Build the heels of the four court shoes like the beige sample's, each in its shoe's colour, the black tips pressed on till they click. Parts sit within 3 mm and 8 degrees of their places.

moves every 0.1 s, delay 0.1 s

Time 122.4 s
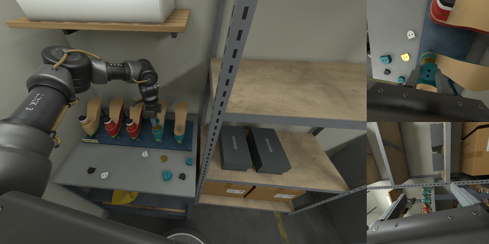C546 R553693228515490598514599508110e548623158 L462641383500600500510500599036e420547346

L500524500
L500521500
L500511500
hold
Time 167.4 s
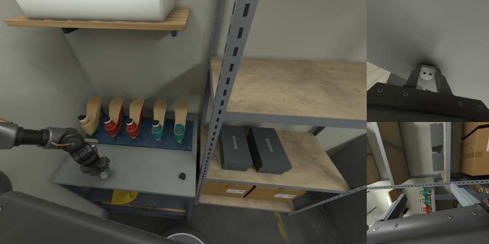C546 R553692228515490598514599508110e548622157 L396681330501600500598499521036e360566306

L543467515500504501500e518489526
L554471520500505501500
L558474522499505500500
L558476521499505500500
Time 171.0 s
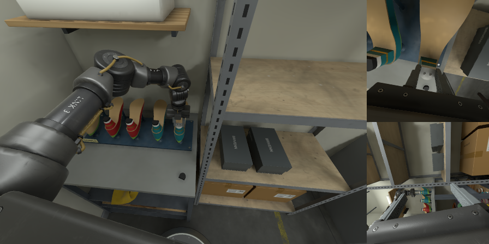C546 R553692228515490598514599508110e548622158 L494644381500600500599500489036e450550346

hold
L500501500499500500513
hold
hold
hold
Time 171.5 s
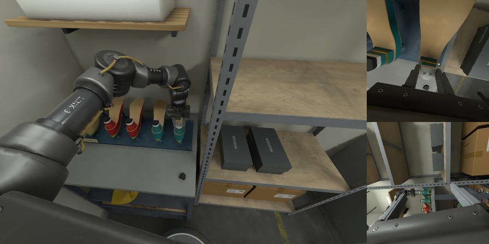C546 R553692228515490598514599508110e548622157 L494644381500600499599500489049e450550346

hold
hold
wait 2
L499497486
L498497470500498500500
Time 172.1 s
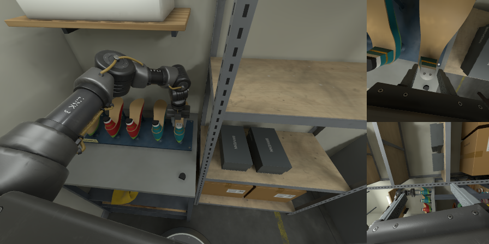C546 R553692227515490598514599508110e548622157 L494644379500600499599500489049e449549346

L498504453500488500500
L500515445500476500500
L504527443500465500500e489526501
L508535446500459500497e498532499
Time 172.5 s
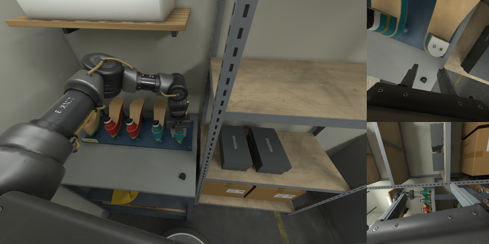C546 R553692228515490598514599508110e549622158 L495649359500600500599500517049e441554347

L509539446499455500500e502539497
L508539446499454500500e506542495
L507538447500453500500e509542493
L507537450500456500500e511542491
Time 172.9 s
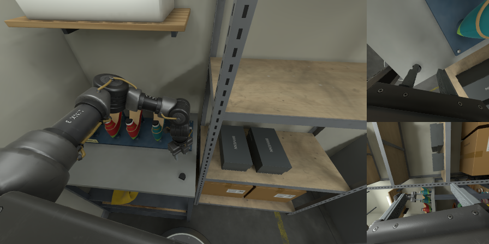C546 R553692228515490598514599508110e548622158 L497665338500600500570500571046e443570345

L506533462500467500500e510535491
L504528476500479500500
L502517490500490500500
hold
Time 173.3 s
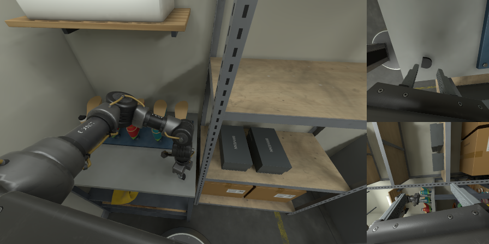C546 R553692228515490598514599508110e548622158 L499676327500600500542500591046e446582342

L499500500
hold
hold
L500510500500499500500
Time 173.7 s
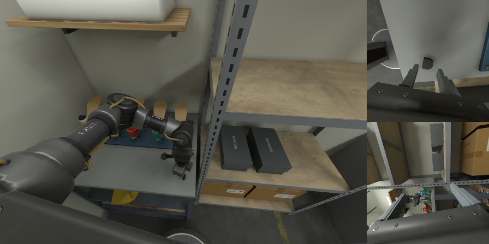C546 R553692228515490598514599508110e548622158 L499676327500600500542500591046e446582342

L500520500
L500524500
L500520501500500500482
L500513500
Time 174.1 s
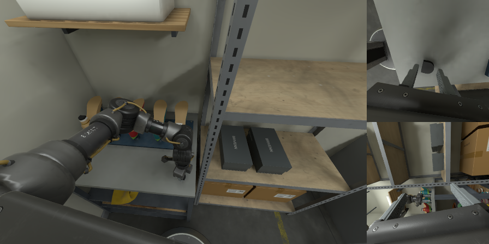C546 R553692228515490598514599508110e548622158 L499683327500600500541500591046e446587340

hold
L500501500
hold
hold
hold
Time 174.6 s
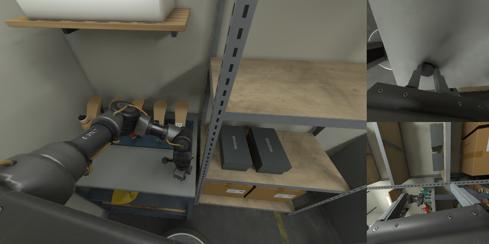C546 R553692228515490598514599508110e548622158 L499685327500600500541500591030e446588340

hold
L499484502500505500500
L499469505500512500500
L498460511500528500500
L497464515500542500500e497461512
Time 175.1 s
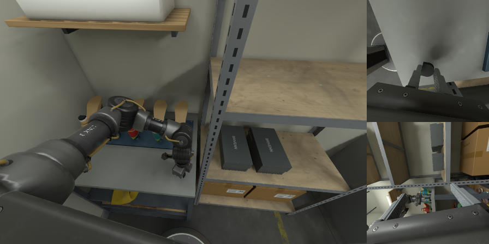C546 R553692228515490598514599508110e548622158 L498676329500600500556500583030e445581342

L497467519500550500500
L496469520500551500500
L496470519500551500500
L496471519500552500500
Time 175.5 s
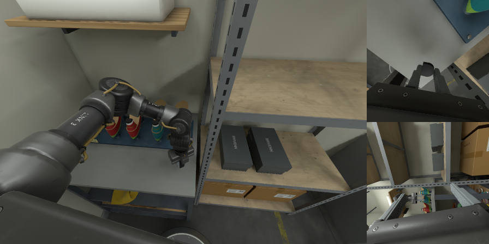C546 R553692228515490598514599508110e548622157 L497663336500600500596500528030e443566346

L496471519500551501500
L497471519500551501500e499466502
L497470519500551500500e497466501
L496471519499552500500e497466500
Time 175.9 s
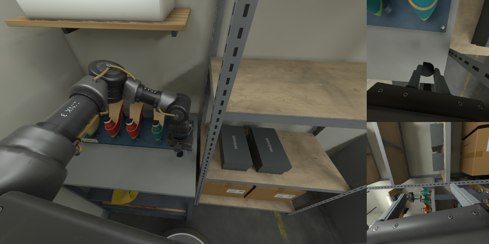C546 R553692228515490598514599508110e548622157 L496651344500600500591500459030e442553347

L496471519499551500500e497467499
L496471522500552500500
L497473529500552500500
L497478537500550500500
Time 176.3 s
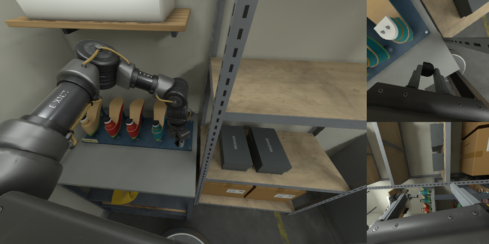C546 R553692228515490598514599508110e548622158 L494640353500600500543500410030e442541346

L498486551500544500500
L499495560500535500500
L500502555500524500500
L501503541501515500500
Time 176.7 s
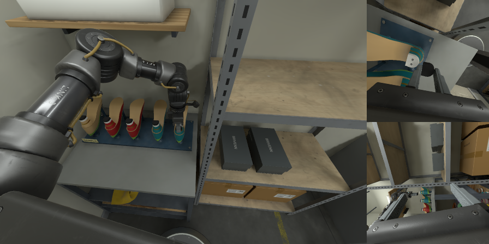C546 R553692228515490598514599508110e548622158 L494637373500600499495499400030e448538345

L501502522501508500500
L500501508
L500500500501501500497
hold
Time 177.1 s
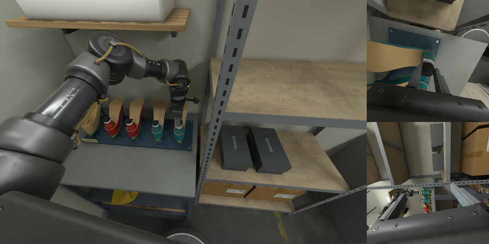C546 R553692228515490598514599508110e548622158 L494638379500600500488500401030e451539345

L500500500
hold
hold
hold
L500502500500501500500
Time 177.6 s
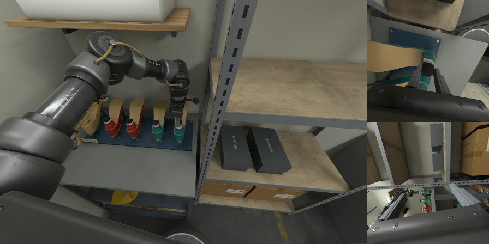C546 R553692228515490598514599508110e548622158 L494638379500600501488500401031e450539345

L500504500500501500490
L500507500499501500500
L500508500
L500506500
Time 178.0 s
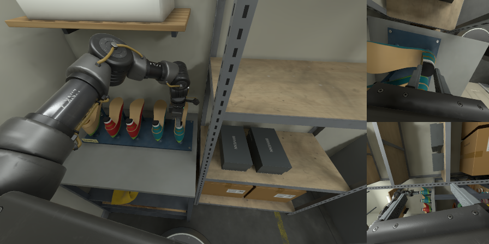C546 R553692228515490598514599508110e548622158 L494640379500600500486500401030e451541345

hold
L500501500
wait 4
L500503500
L500506500
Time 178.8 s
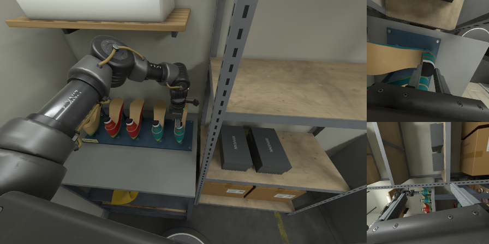C546 R553692228515490598514599508110e548622158 L494641379500600500486500401030e451541345

L500510500
L500513500500500500500
L500516500
L500518500
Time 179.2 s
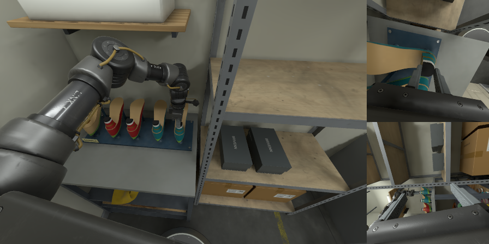C546 R553692228515489598514599509110e548622159 L494641380500600501487501401030e451542347

hold
hold
L500513500
L500508500
L500503500
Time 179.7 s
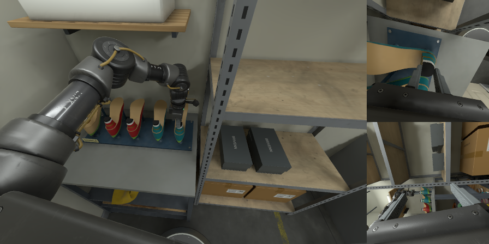C546 R553692228515489598514599509110e548622159 L494641380500600501486501401030e451542346

L500498500
hold
L501497500
hold
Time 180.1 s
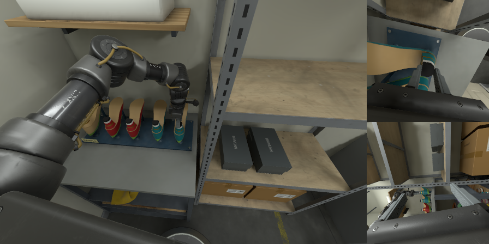C546 R553692228515490598514599508110e548622157 L494641379500600500486500401030e451541345

hold
L501497500500500500512
hold
hold
hold
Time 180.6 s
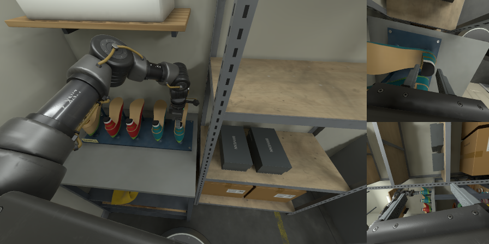C546 R553692228515490598514599508110e548622158 L494640379499600501486501401042e451541345

L499501500
hold
hold
hold
L497488500500500500503
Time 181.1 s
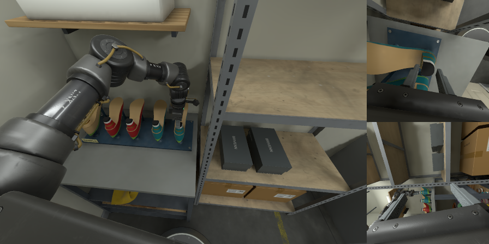C546 R553692228515490598514599508110e548622158 L494640379499600500486500401042e451541345

L492476497500500500510
L485473482501500499500
L480479463502500499509
L477485451504500500500
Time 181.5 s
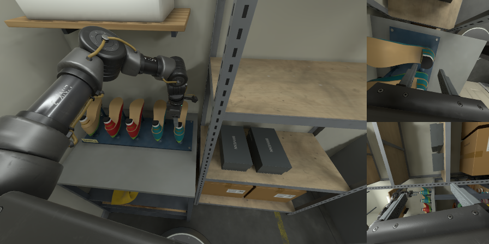C546 R553692228515490598514599508110e548622158 L490632375500600501486501401057e440533345

L478488446504500500505
L479490445504500499500
L480491448503500499503
L484493457503500500500
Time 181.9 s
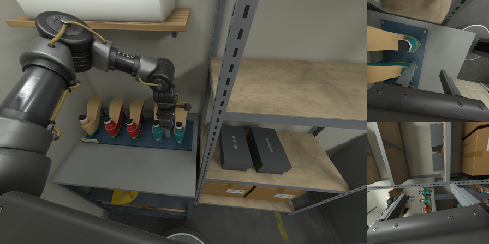C546 R553692228515490598514599508110e548622158 L481627354501600508486508401065e427527343

L488496469
L494498484
L498499494500500500500
hold
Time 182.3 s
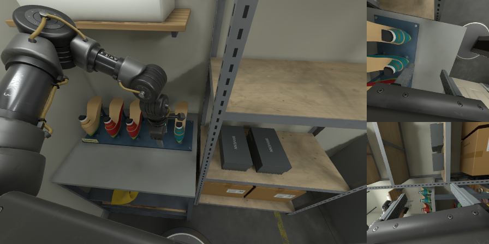C546 R553692228515490598514599508110e548622158 L477626344501600510486510401065e424526343

hold
hold
hold
hold
